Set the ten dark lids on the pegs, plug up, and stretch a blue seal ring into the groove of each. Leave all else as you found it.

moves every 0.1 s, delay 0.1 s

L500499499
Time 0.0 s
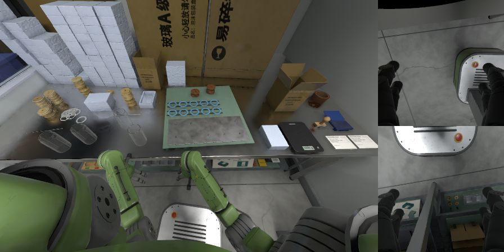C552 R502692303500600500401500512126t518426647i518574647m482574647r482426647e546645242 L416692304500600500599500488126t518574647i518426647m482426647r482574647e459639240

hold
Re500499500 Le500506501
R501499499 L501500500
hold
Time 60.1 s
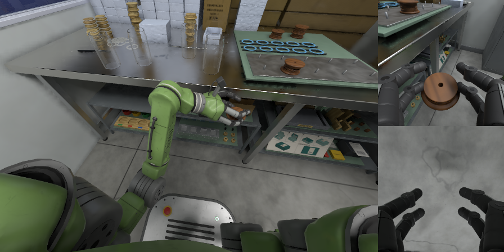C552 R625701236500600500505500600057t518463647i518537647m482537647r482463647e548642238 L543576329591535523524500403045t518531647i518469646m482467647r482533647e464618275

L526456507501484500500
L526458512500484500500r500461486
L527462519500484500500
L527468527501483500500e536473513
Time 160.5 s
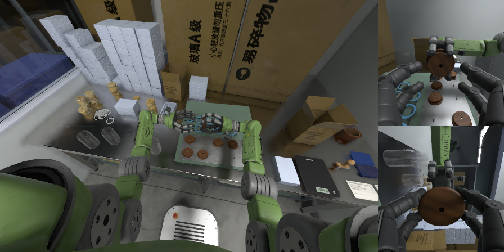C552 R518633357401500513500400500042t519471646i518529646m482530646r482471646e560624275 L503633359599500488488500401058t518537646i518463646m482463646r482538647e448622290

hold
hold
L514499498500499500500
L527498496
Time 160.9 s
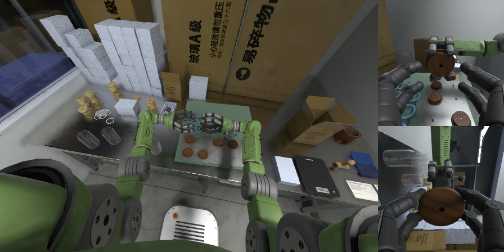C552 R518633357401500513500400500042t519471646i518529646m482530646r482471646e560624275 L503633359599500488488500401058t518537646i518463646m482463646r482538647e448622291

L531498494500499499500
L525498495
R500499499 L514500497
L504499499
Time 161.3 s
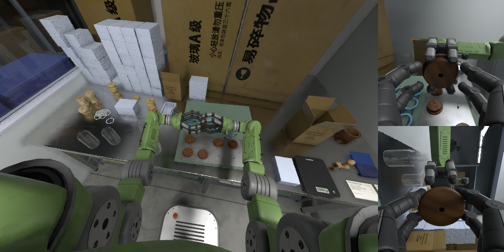C552 R518633357401500513500400500042t519471646i518529646m482530646r482471646e560624275 L514632358599499489489500401058t518537646i518463646m482463646r482538647e452624288

hold
Lt500498501i500502501m500503501r500497500
Lt500492501i500508501m500508501r500491500
Lt500498500i500502500m500502500r500498500
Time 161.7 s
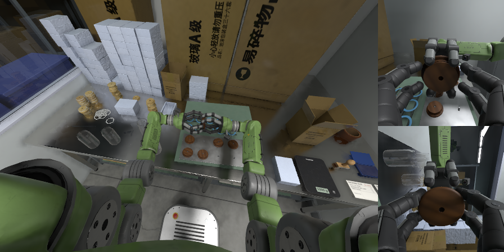C552 R518633357401500513500400500042t519471646i518529646m482530646r482471646e560624275 L515632358599499489489500401058t518537646i518463646m482463646r482537647e452624288

Lt500495499i500508499m500508499r500492499
Lt500497500i500503500m500503500r500497500
Lt500495500i500505500m500505500r500495500
Lt500495500i500499500m500499500r500501500
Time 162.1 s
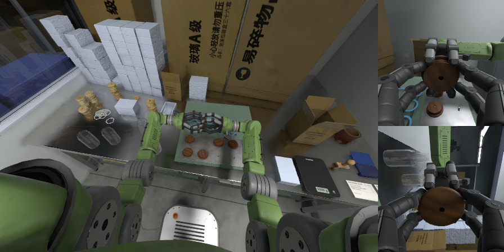C552 R518633357401500513500400500042t519471646i518529646m482530646r482471646e560624275 L515632358599499489489500401045t518531646i518469646m482469647r482531647e452624288

Lt500497499i500505499m500506499r500494499
Lt500494498i500512497m500512497r500488497
Lt500490497i500517496m500518495r500483496
hold
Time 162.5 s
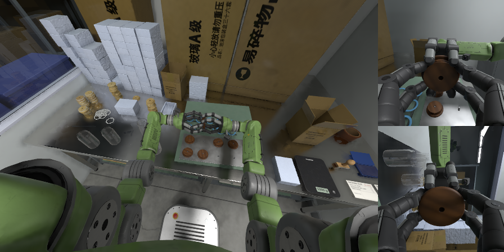C552 R518633357401500513500400500042t519471646i518529646m482530646r482471646e560624275 L515632358599499489489500401041t518529646i518471646m482470647r482530646e452624288

Li500514497m500516496
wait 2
Rt500504500i500494499m500493499r500506499
Rt500499500i500499500m500499500r500501500
Ri500501500m500501500r500499500
Rt500499500i500501500m500502500r500498500
Rt500498500i500502500m500502500r500498500
Rt500497500i500502500m500502500r500497500
Rt500491500i500510500m500508500r500491500
Rt500488500i500516500m500511500r500488500
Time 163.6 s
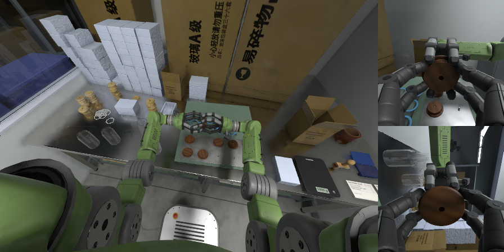C552 R518633357401500513500400500049t519467646i518532646m482533646r482468646e560624275 L515632358599499489489500401040t519528646i518472646m482471646r482530646e452624288

Ri500512500r500489500
Ri500506500m500506500
Ri500501500
Ri500499500
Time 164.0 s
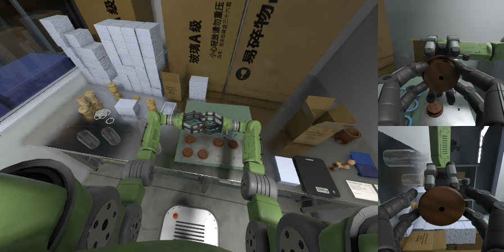C552 R518633357401500513500400500074t519456646i518545647m482543646r482457646e560624275 L515632358599499489489500401039t519528646i518472646m482471646r482530646e452624288

hold
hold
R518500496
R537501493500500498500
R546506489499500491500
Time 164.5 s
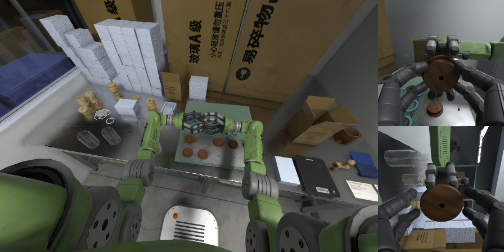C552 R523633357401500513500400500073t519455646i518545647m482544646r482456646e561624275 L515632358599499489489500401039t519528646i518472646m482471646r482530646e452624288

R546511486498500483500 L501501499500500502500
R543516483497500477500 L500509500501500511500
R540518482496499473500 L499517501503500521500
R538520482496499471500 L499521502504500526500
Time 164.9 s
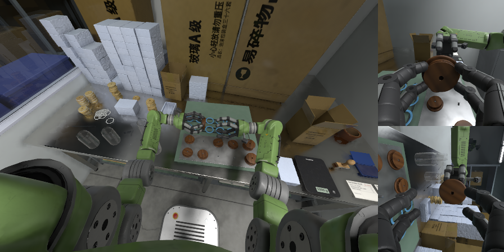C552 R541639351404525513475403503073t519455646i518545647m482544646r482456646e567621274 L515635358599509489489500401039t519528646i518472646m482471646r482530646e452623288

R538520482496499471500 L499522502504500527500
R538520482496500472500 L499523502503500527500
R538520482496500472500 L500523503503500528500
R538521482496500471500e497493493 L500523503504500528500
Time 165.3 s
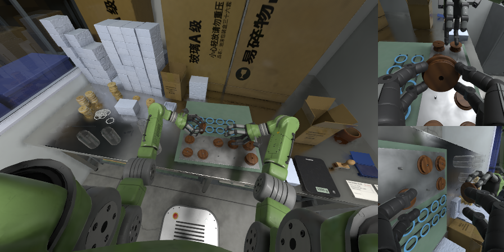C552 R557649344421561511440420508073t519455646i518545647m482544646r482456646e569618271 L515646360588546490489500401039t519528646i518472646m482471646r482530646e454621288

R537521482496499471500e495491492 L500523502504500528500e513497505
R537521481496499471500e493494491 L500523502504500527500
R536522481496500471500e491500490 L500524502503500527500
R537520482496500471500e490507490 L501523503503500527500e510495504
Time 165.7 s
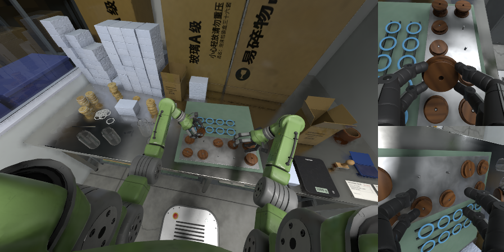C552 R574659337451587506414451511073t519455646i518544647m482544646r482456646e567617267 L514658361564577493488500401039t519528646i518472646m482471646r482530646e459620290

R537521482496500471500e494506495 L501524502504500528500e521496507
R536522482496500471500e494503495 L501524502504500528500e523498507
R533520484497499472500 L501524502504500528500
R522513488498499481500 L501525502504500527500
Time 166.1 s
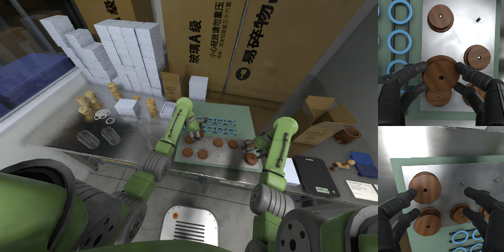C552 R590668330488599501402488513073t519455646i518544647m482544646r482456646e563618262 L514668363529596496488500401039t519528646i518472646m482471646r482530646e467618293

Re498526499 L501523502504501525500
Re500520503 L501514501502500517500
Re501519503 L500505499501500507500
Re501519503
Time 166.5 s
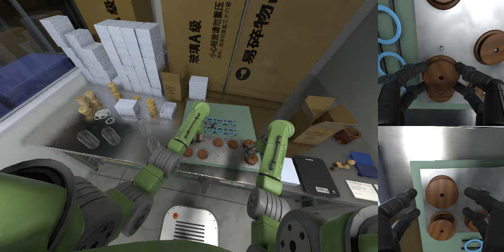C552 R594670328499600500401499512073t519455646i518544647m482544646r482456646e560621260 L513676364500600499488499401039t519528646i518472646m482471646r482530646e476616296

Re501518503
hold
Re501516503
hold
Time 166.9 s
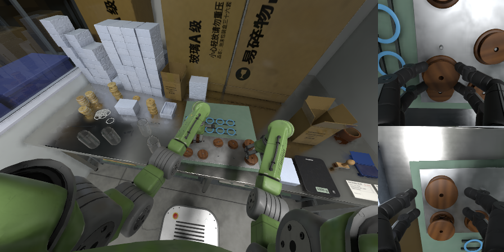C552 R594670328499600500401499512073t519455646i518544647m482544646r482456646e561622260 L513676363500600500487500401039t519528646i518472646m482471646r482530646e477616296

hold
Li501513497m501515497r501485496
L498499500
hold
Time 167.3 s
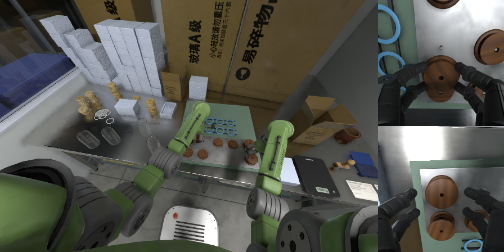C552 R594670328499600500401499512073t519455646i518544647m482544646r482456646e561622260 L513677363500600500487500401039t519528646i518472646m482471646r482530646e476616295

hold
hold
L509501497i501513496m501515496r501484496
L518503496
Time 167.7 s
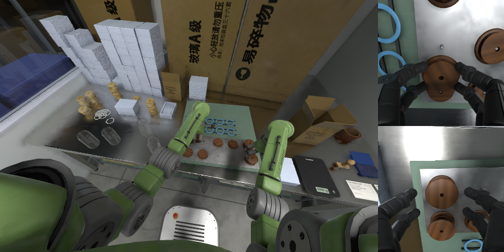C552 R594670328500600500401500512073t519455646i518544647m482544646r482456646e561622260 L513677364500600500487500401039t519528646i518472646m482471647r482530646e476616296

L523503496
L522503496
L515502497
L507501497
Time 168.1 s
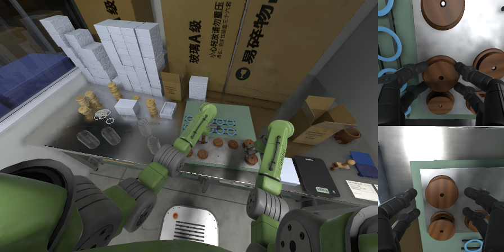C552 R594670328500600500401500512073t519455646i518544647m482544646r482456646e561622260 L522678362500600500487500401039t519528646i518472646m482471646r482530646e481614297

L502502498
L500505499i501513497m501515496r501485496
L499506500
L499506500i501513497m501515496r501485496
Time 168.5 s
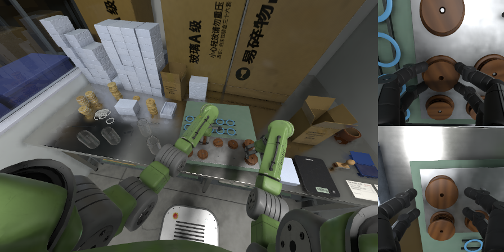C552 R594670328500600500401500512073t519455646i518544647m482544646r482456646e561622260 L524680362500600500487500401039t519528646i518472646m482471646r482530646e482614297

L498503499i501513497m501515496r501485496
Li501513497m501515496r501485496
Li501513497m501515496r501484496
R499499499 Li501513497m501515496r501484496
Li501513497m501515496r501484496
Li501513497m501515496r501484496
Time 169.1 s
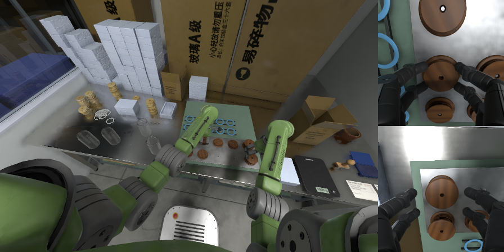C552 R594670328500600500401500512073t519455646i518544647m482544646r482456646e561622260 L524681362500600500487500401039t519528646i518472646m482471646r482529646e482615297

L499502499i501513497m501515496r501484496
L499507499i501513497m501515496r501484496
L499508499t500496499i501507498m501507498r501492498
Lt500501500i500501500m500501500r500499500
Li500499500m500499500r500501500
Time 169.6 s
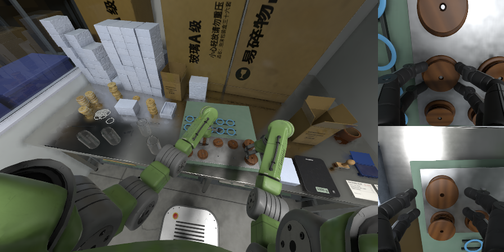C552 R594670328500600500401500512073t519455646i518544647m482544646r482456646e561622260 L524684362500600500487500401040t519528646i518472646m482471646r482530646e482616297

Lt500501500i500498500m500498500r500501500
Lt500502500i500498500m500498500r500502500
Lt500503500i500497500m500497500r500503500
Lt500507500i500492500m500494500r500507500
Li500492500m500495500r500505500
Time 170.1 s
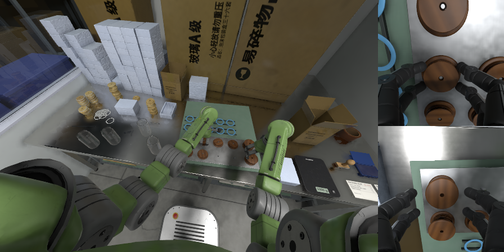C552 R594670328500600500401500512073t519455646i518544647m482544646r482456646e561622260 L524684362500600500487500401047t519532646i518469646m482467646r482533646e482616297

Lt499504500i500495500r500503500
hold
hold
hold
R498512500
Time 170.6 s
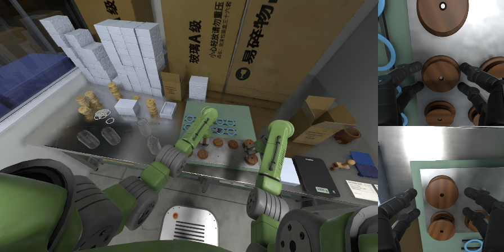C552 R594670328500600500401500512073t519455646i518544647m482544646r482456646e561622260 L524684362500600500487500401058t518537646i518463646m482463646r482537646e482616297

R497523501501501499500
R498526501
R499521500
R499512500
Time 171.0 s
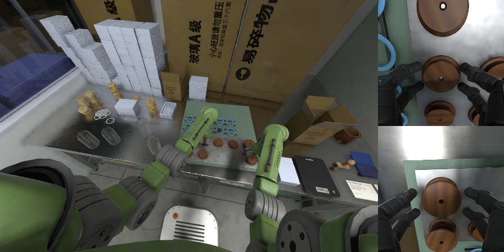C552 R594679329500600500401500513073t519455646i518544647m482544646r482456646e560626259 L524684362500600500487500401058t518537646i518463646m482463646r482537646e482616297

hold
hold
Rt499503500i500497500m500497500r500503500
Rt499509500i500492500m500491500r500509500
R499499499t500512500i500488500m500488500r500512500
